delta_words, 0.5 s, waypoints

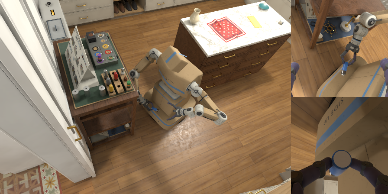R 238 1942 1059, 68 73 -10, 23 -9 97, 24, tips 0 -18 145, 0 23 146. L 341 1576 831, -65 67 36, 3 -45 89, 126, tips 0 75 146, 0 -74 147. Base. Camera 2224, 7 85 52, 100 -8 0

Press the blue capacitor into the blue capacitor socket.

R left 19 up 23 tipaway 0 close 15t500532481i500452470 L right 0
